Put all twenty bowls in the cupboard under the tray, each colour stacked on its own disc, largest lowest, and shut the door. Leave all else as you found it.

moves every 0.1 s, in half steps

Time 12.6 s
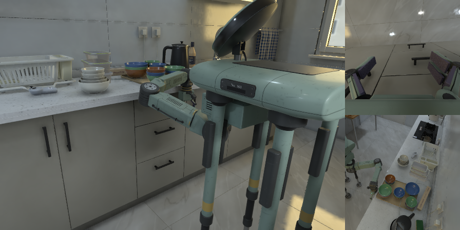C519 R522618599500600500418500442120e474569524

hold
hold
B499502498
B497505495
B496507493
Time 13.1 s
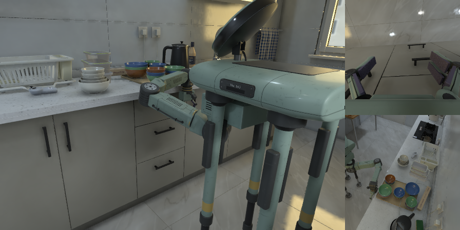C519 R523619599500600500418500443120e474569524

B495509491
B494511489
B493514487
B492516485
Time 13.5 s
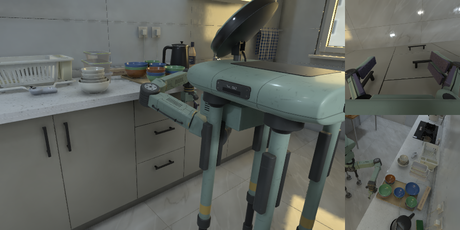C519 R526618595500600500416500446120e474569523

B491518483
B490519481
B489521479
B488524477
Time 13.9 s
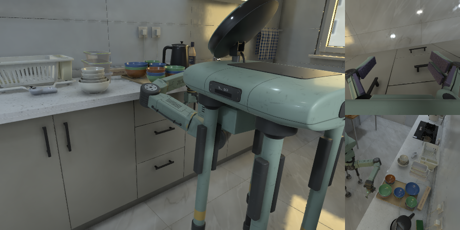C519 R531618590500600500413500451120e475569520

B487526476
B486528473
B485530471
B485531470
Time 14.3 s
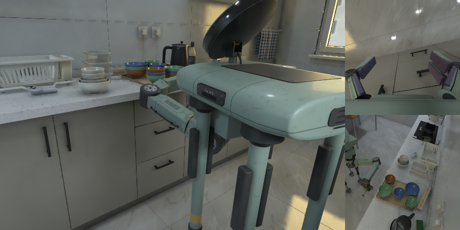C519 R537618581500600500409500459120e475569517

B484532469
B483535467
B482536466
B481537464
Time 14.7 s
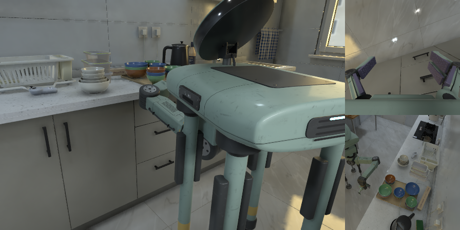C519 R543618571500600500405500468120e475569513

B481538463
B480541461
B480543460
B479543459
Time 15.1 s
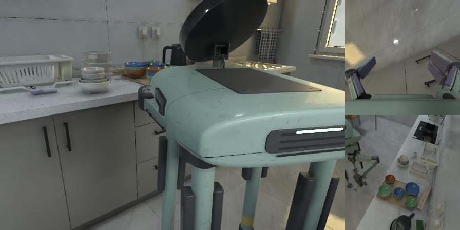C519 R549618557500600500402500480120e475569508

B479543458
B478544457
B478545457
B478546456
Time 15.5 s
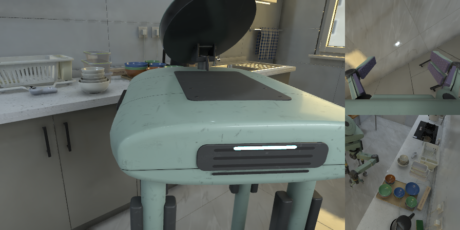C519 R554618542500600500400500493120e474569503

B478546456
B477547455
B477547455
B478546456
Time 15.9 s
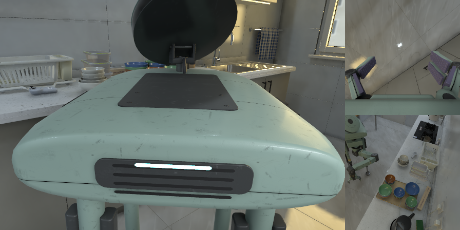C519 R557618527500600500400500505120e472569498

B478547456
B477548454
B477547455
B477546455
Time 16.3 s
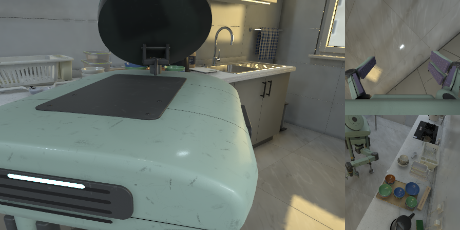C519 R558618509500600500402500520120e470569493

B477546456
B478546456
B479545457
B478545457
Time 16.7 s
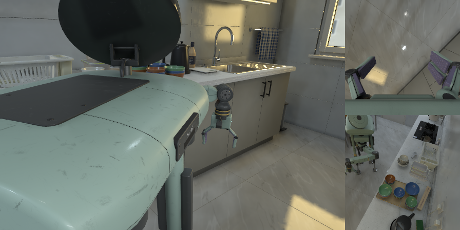C519 R556619492500600500406500533120e467569488

B478544458
B479543459
B479543459
B480540462
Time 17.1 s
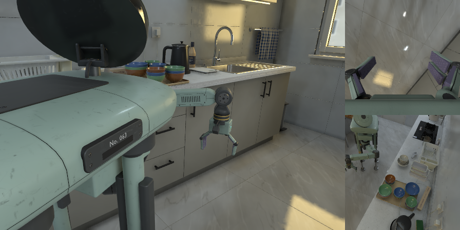C519 R552618477500600500410500544120e463569484

B481540462
B481539462
B482537464
B482535466
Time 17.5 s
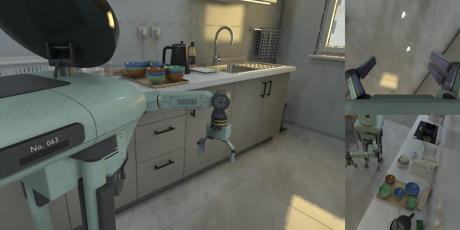C519 R548618464500600500416500554120e460569481

B483535467
B484533469
B484531470
B485528472
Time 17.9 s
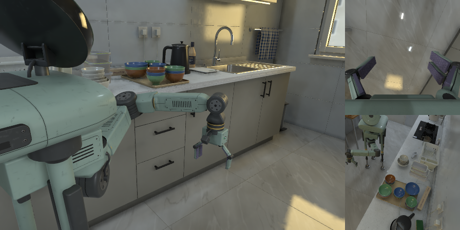C519 R543618455500600500421500561120e457569479

B486527474
B487526475
B488524477
B489521479
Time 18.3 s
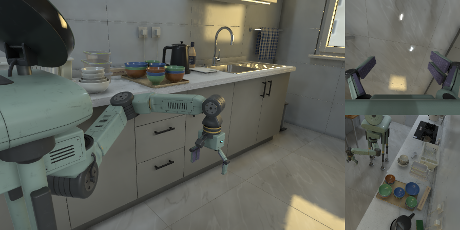C519 R538618446500600500426500567120e454569477

B490520481
B491518483
B492515485
B493513487
